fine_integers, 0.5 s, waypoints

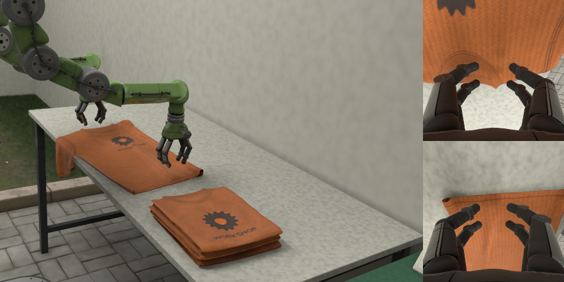R 586 -205 81, 1 0 -100, -99 -12 -1, 46, tips 19 -31 147, 18 31 147, -18 31 147, -18 -31 147. L 474 372 63, 1 -1 -100, -99 -14 -1, 52, tips 18 35 146, 18 -34 146, -18 -34 146, -18 34 146. Base. Camera -218 -1695 775, 51 79 -34, 85 -51 8
58640,-20450,8097,-23500,20829,-108,4635,1882,-3100,14670,1842,3135,14676,-1842,3115,14664,-1842,-3136,14661,47421,37166,6323,23692,-20607,222,5219,1842,3452,14623,1842,-3367,14641,-1842,-3420,14622,-1842,3425,14621,0,0,0

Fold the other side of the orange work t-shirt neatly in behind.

51099,-21133,4468,-23916,20404,7,4644,1882,-3156,14698,1842,3196,14684,-1842,3086,14658,-1842,-3111,14656,41748,36387,4438,23860,-20387,49,5209,1850,3486,14618,1842,-3367,14646,-1842,-3502,14599,-1842,3417,14626,-12,-7,0
